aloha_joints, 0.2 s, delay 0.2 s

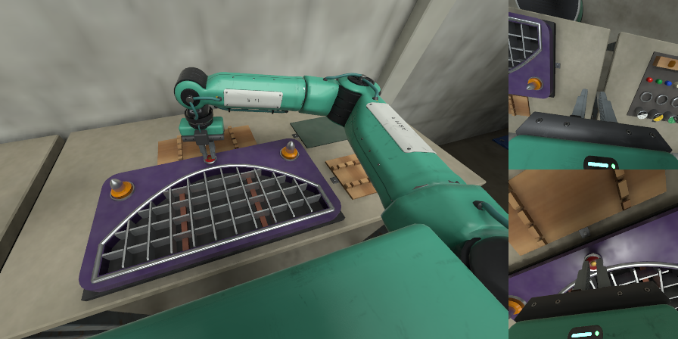R joints 88 19 -84 97 -91 95 89, 559 -6 926, -1 1 -100, -21 -98 -1, 13. L joints 149 83 -120 114 -73 113 32, 413 483 1107, 0 0 -100, -1 100 0, 22. Torso joints 557. Base. Head -17 50. Camera 128 -20 1343, 61 -19 -77, -29 -96 0
[2.598, 1.453, -2.101, 1.982, -1.266, 1.969, 0.565, 0.20, 1.531, 0.340, -1.471, 1.685, -1.591, 1.650, 1.559, 0.12, 0.557, 0.000, 0.000, 0.000, -0.296, 0.874]

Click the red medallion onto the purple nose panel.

[2.596, 1.451, -2.102, 1.980, -1.266, 1.968, 0.564, 0.20, 1.515, 0.339, -1.482, 1.684, -1.607, 1.636, 1.557, 0.12, 0.557, 0.000, 0.000, 0.000, -0.296, 0.874]
